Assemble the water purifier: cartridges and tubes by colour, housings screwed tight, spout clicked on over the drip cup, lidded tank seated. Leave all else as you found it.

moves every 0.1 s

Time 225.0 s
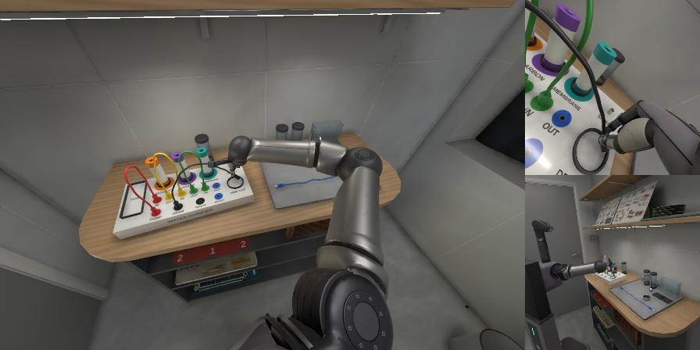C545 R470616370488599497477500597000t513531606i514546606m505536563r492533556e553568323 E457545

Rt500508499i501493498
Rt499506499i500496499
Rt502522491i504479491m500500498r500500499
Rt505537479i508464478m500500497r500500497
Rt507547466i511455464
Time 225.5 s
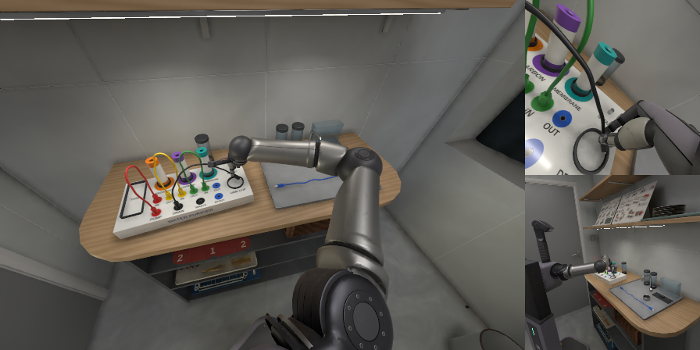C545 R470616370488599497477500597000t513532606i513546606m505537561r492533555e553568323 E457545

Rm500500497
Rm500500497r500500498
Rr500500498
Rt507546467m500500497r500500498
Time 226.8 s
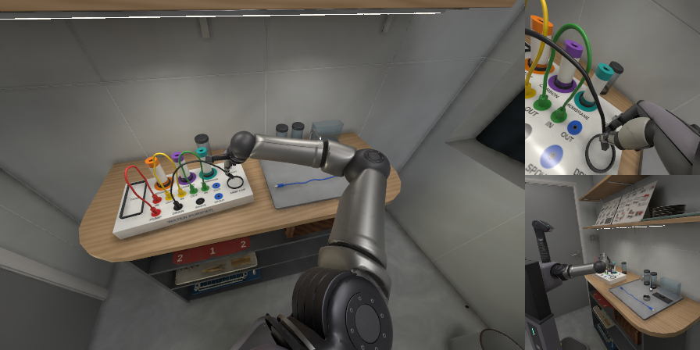C545 R466608362472596492474500597000t513534605i513548607m505538553r491535547e557567321 E457545

R468487441489495536500
R464492441489495538500
R460500453489495533500
R457511474492496524500
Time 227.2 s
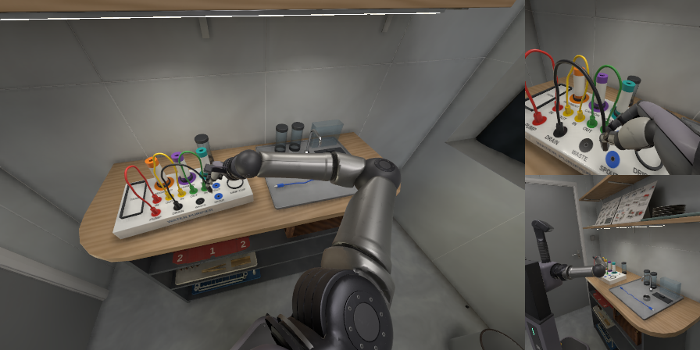C545 R453605345439576480469500595000t513534605i513548607m505538553r491536547e562571318 E457545

R462519493495497515500e478504513
R471523503
R484519505
R493512503
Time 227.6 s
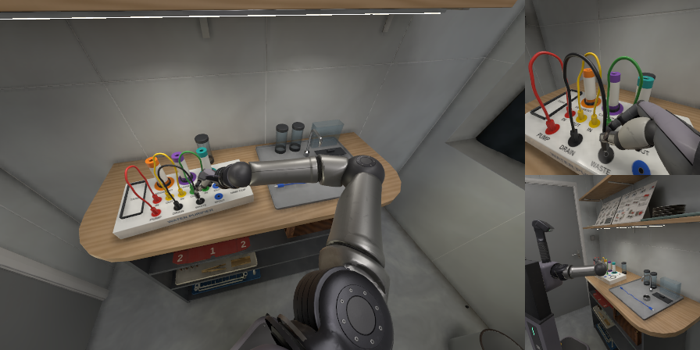C545 R444612345432569476467500594000t513534605i513548607m505538553r491536547e556572321 E457545

hold
hold
R499500499i511454464
hold
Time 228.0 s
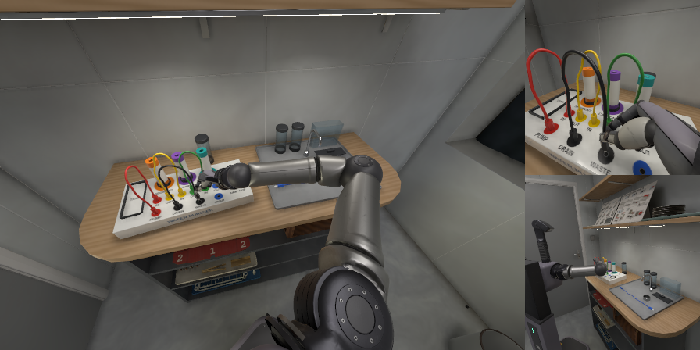C545 R444613345432569476467500594000t513534605i513548607m505538553r491536547e556573322 E457545

hold
R500500499496500497500
R500501500492500494500
R500501500492501494500
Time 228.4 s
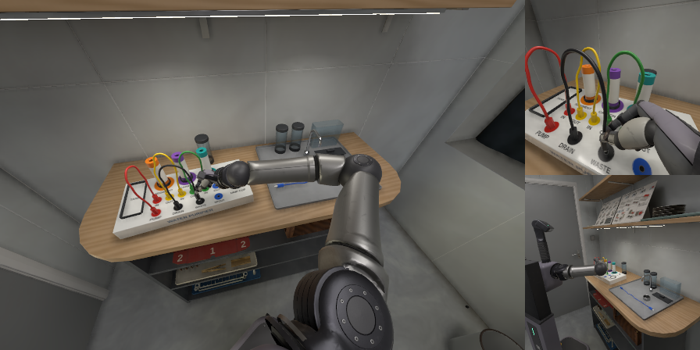C545 R444613345434571473467505594000t513534605i513548607m505538553r491536547e555572322 E457545

R500501500
R500503499
R500504499
R500505499
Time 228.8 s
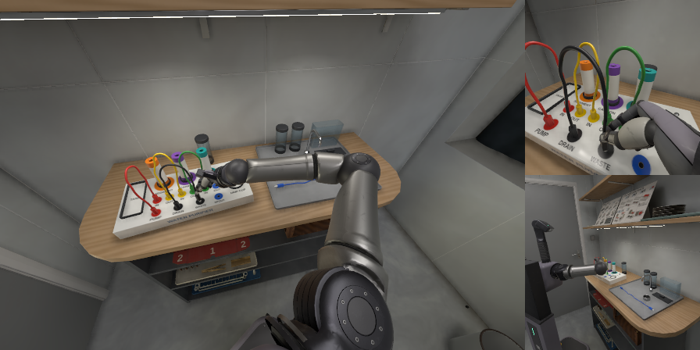C545 R444614345436571471468509594000t513534605i513548607m505538553r491536547e554571323 E457545

R501504499
R501503499
hold
hold
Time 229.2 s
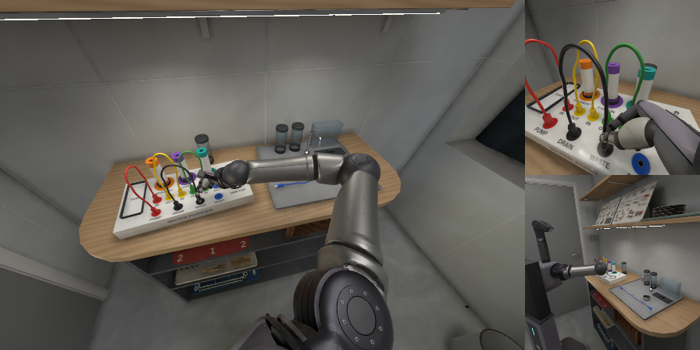C545 R445615345436571472468509594000t513534605i513548607m505538553r491536547e554572323 E457545

Ri511454464
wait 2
R499505500
R499509500
R499513500
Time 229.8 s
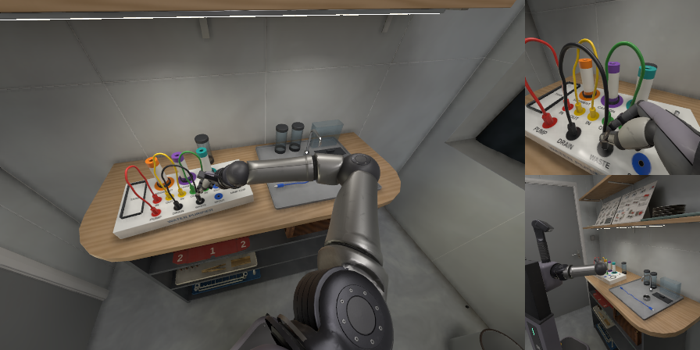C545 R444616345435571472468508594000t513534605i513548607m505538553r491536547e554572323 E457545

R499515500
R499517500i511454464
R499517501
R499516501
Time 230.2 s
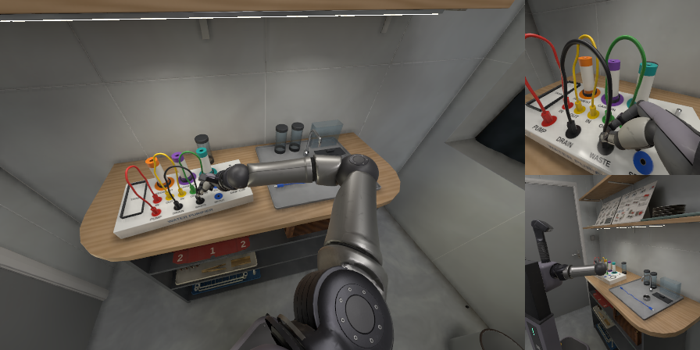C545 R444618346435570472468508594000t513534605i514548607m505538553r491536547e553573324 E457545

R499515501
Ri511454464
R499514501499500497500
hold
hold
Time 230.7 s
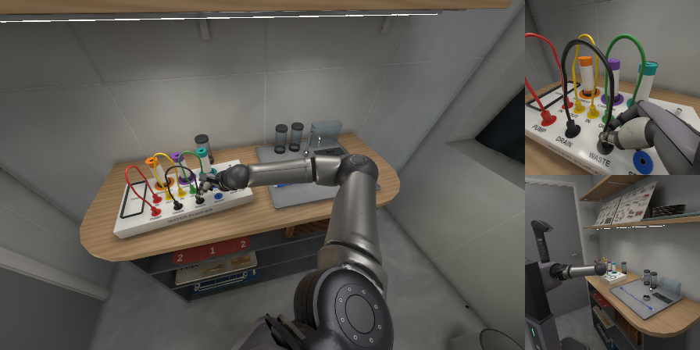C545 R444618346434570472467507594000t513534605i514548607m505538553r491536547e553573324 E457545

hold
R499517501i511454464
R500520501t505540474i509458471
R500523502t504535480i507463478
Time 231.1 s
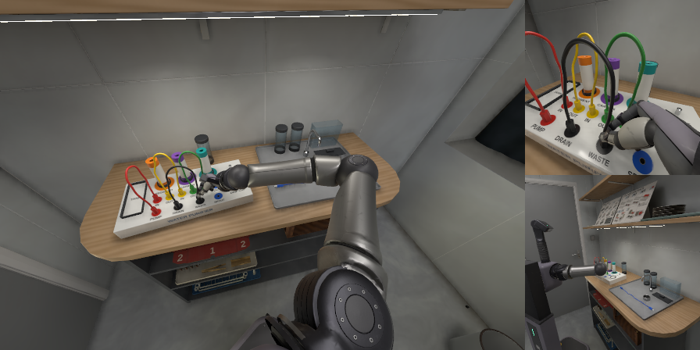C545 R444619347435570472467507594000t513534605i514548607m505538553r491536547e553573324 E457545

R499524501t503531484i506466482
R498522500t502528486i505469484
R498520499t502527487i505472486
R498513499t501522491i503478490
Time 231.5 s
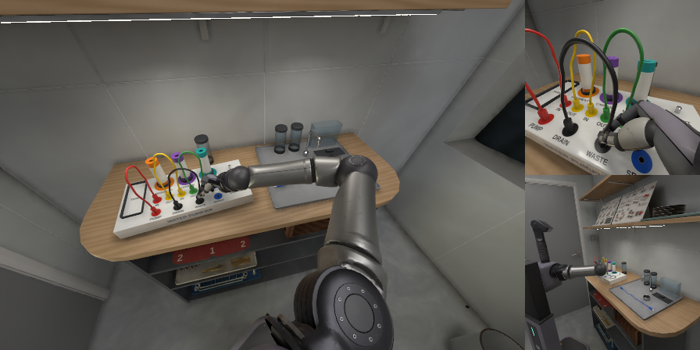C545 R444620347434570472467507594000t514532606i514546606m505538553r491536547e552574324 E457545

R498505498
R497499498
R497496497
R498497497
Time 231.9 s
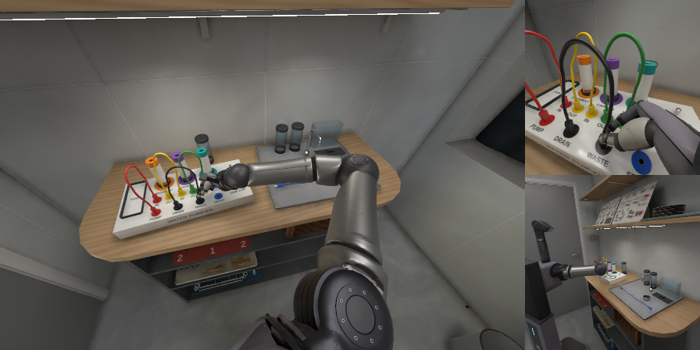C545 R445618346435571472468509594000t513532606i514546606m505538553r491536547e554573323 E457545

hold
hold
R499501498
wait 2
R499501498t501520492i503481492m500500501r500500501
R499500498t500509496i501491496m500499504r500499504
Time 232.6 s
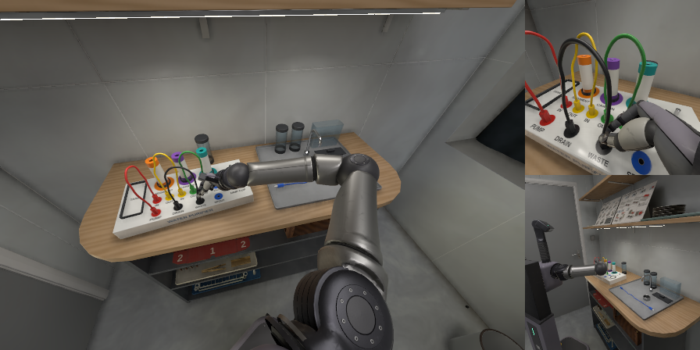C545 R445618345436571471468509594000t513532606i514546606m505538553r491536547e554572323 E457545

R499499499t499497499i499504499m500498507r500498506
R501497499t500492499i499508499m500500505r500500506
R506491502t500491499i499509499m500500503r500499505
R513484505m500500502
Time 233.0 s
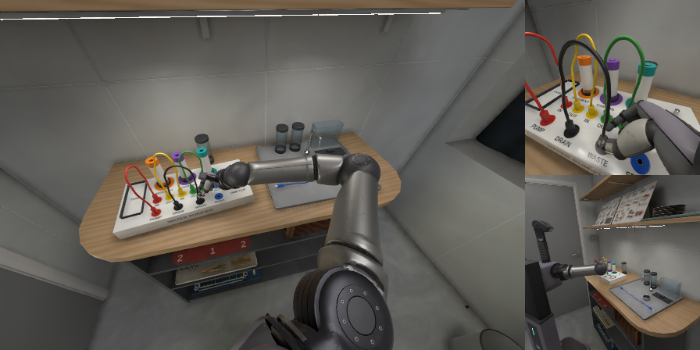C545 R446617346436571471468509594007t513525604i513554605m505537559r492534554e554572323 E457545

R526477511t500497500i500502500m500500502
R539475516m500500502
R555483520501502501500m500500502
R566495522501503502500t500501500
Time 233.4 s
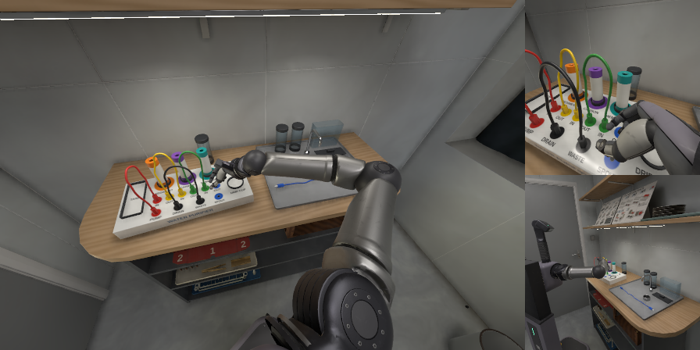C545 R459610351436571472469509595010t513523604i513555605m505536562r492534555e564573317 E457545

R573507522502505502500
R575514522502505502500
R575517522503506502500
R575518522503506502500e533521455
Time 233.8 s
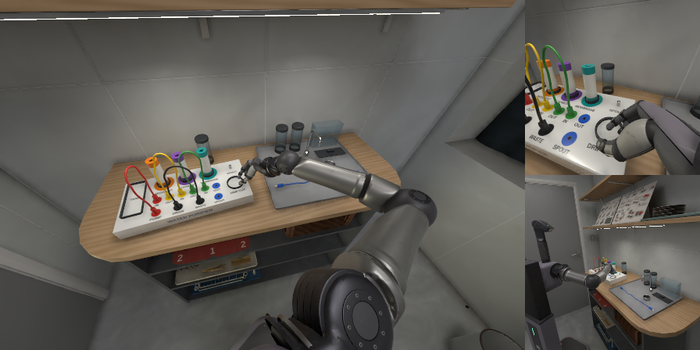C545 R483614359432570478474506596009t513524604i513555605m505536562r492534555e578582304 E457545

R576519522503506502500e527516458
R576519522503506501500e522517460
R576519522503506501500
R575518522503506501500
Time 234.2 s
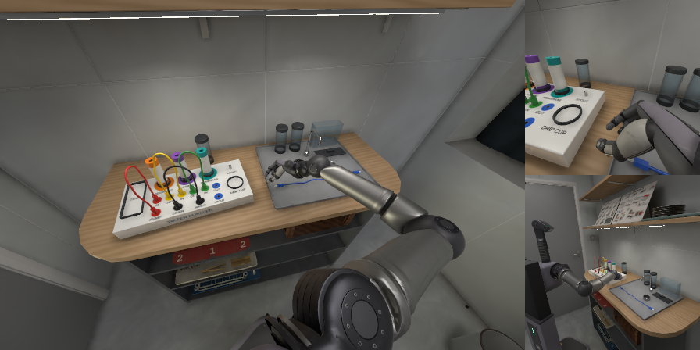C545 R507620366430569484481503598009t513524604i513555605m505536562r492534555e586587291 E457545

R570521520502505502500
R562522518502505502500
R544524514
R526523509501503500500
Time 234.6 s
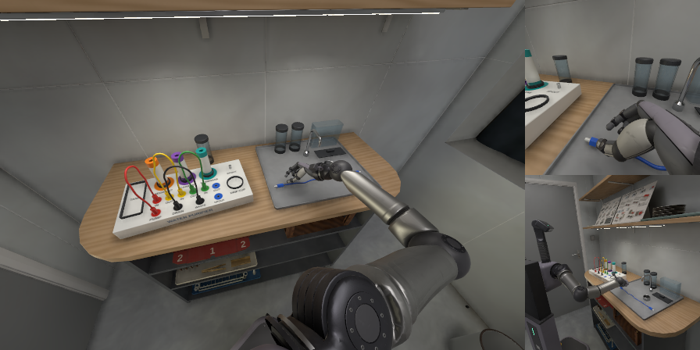C545 R526627372427568489485501599009t513524604i513555605m505536562r492534555e588593284 E457545

R511517504
hold
hold
hold
hold
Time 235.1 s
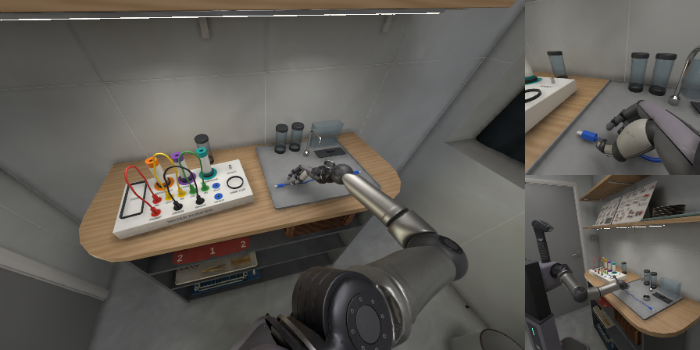C545 R528631373428568490487500599009t513524604i513555605m505536562r492534555e588595284 E457545

R496506502500495500500
R493513504500491500500
R491518503500491500500
R491518502
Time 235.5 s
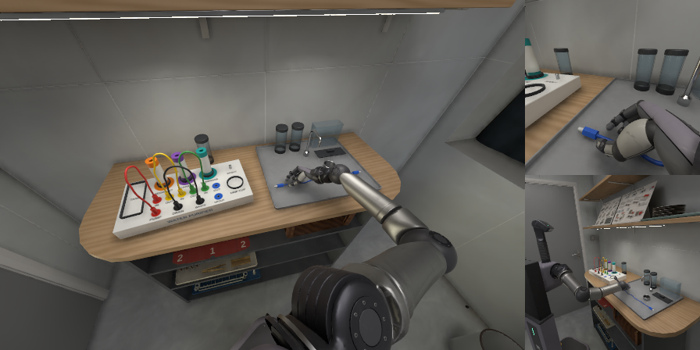C545 R526635374428568484479501598009t513524604i513555605m505536562r492534555e586596287 E457545

R493512499
hold
hold
Rt500504500i500497500
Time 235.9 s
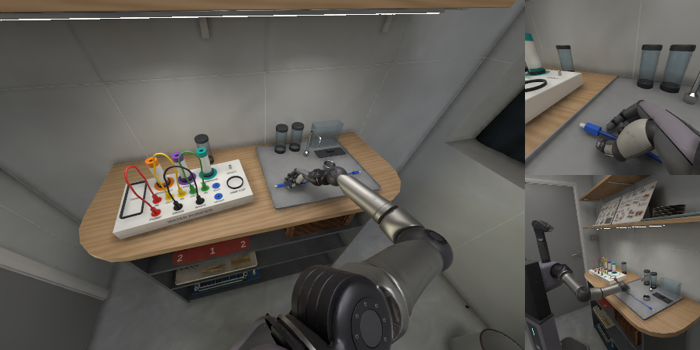C545 R525637373429568484478500598009t513524604i513555605m505536562r492534555e585596288 E457545

Ri500496500
Rt500504500i500496500
Rt499504500i500496500
Rt500504500i501496500
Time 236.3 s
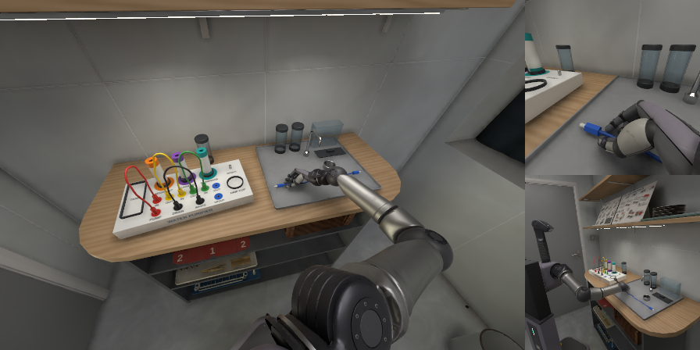C545 R525637373429568484478500598001t513529604i513550605m505536562r492534555e585596288 E457545

Rt500504500i501495500
Rt500504500i500495500
Rt500504500i500495500
Rt500505500i501494500
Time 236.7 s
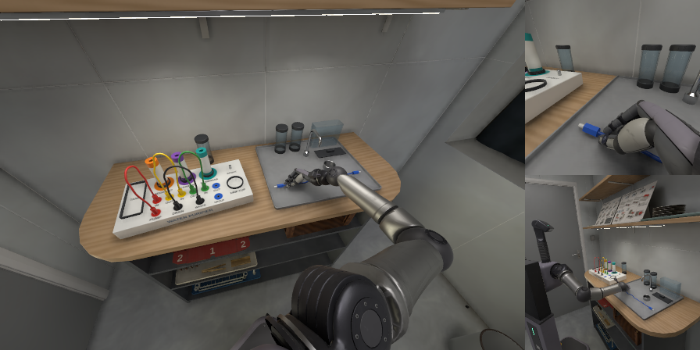C545 R525637373429568484478500598000t513531605i513546606m505536562r492534555e585596288 E457545

Rt500507500i501494499
Rt500508499i501493498
Rt500508498i501495498
Rt502523491i504478490m500500499r500500499
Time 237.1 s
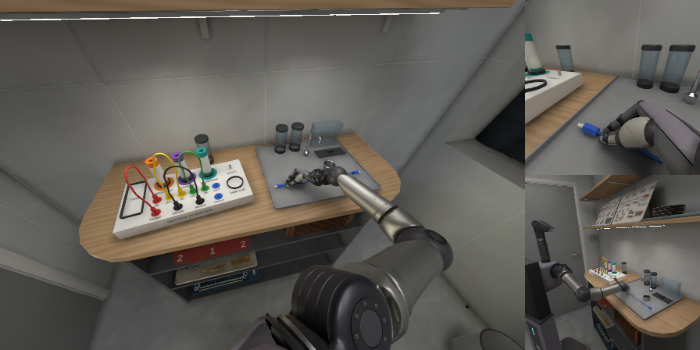C545 R525637373429568484478500598000t513533606i514545606m505536562r492534555e585596288 E457545

Rt505539478i508464476m500500497r500500497
Rt508548466i511457463
Rm500500497
Rm500500497r500500498
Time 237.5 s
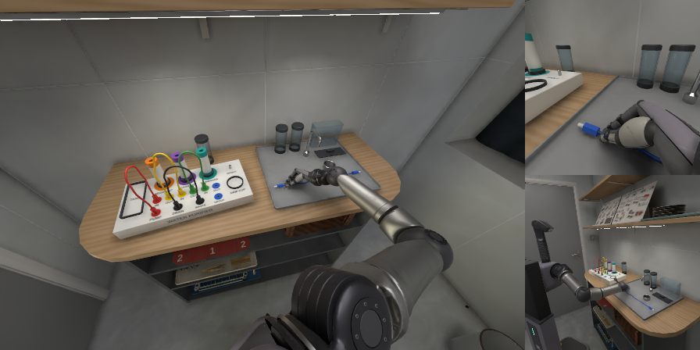C545 R525637373429568484478500598000t513535606i514544606m505536559r492534552e585596288 E457545

Ri511457463r500500498
Rm500500497r500500498
Rr500500498
Ri511457463m500500497r500500498
R498494500501499500500r500501498
R497483500m500501498r500501498
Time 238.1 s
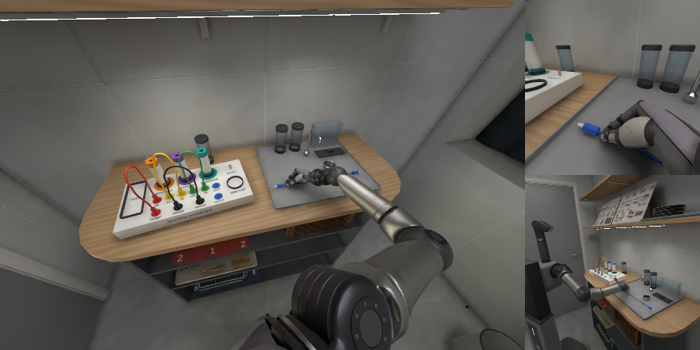C545 R525637373429568484478500598000t513535605i514544606m506537554r492534549e585596288 E457545

R490470497506494499500
R479458492514488498500r500501499e501500498
R467451488523480496500i511457463e498503502
R459449485529475495500r500501499
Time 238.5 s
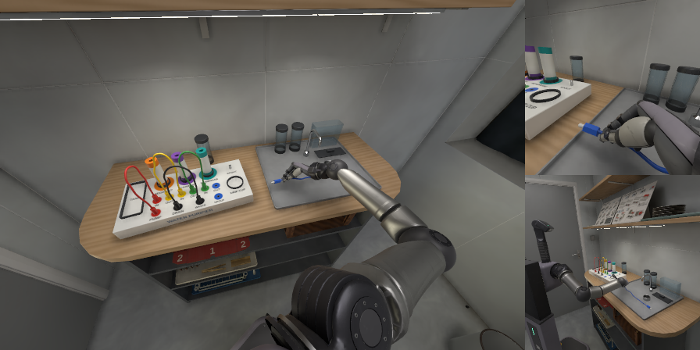C545 R520626372432571485468489594000t513535605i514544606m505537553r492536547e586596288 E457545

R454450483532471494500
R452453482534470493500
R451458481535470492500i511457463
R451463480535471490500
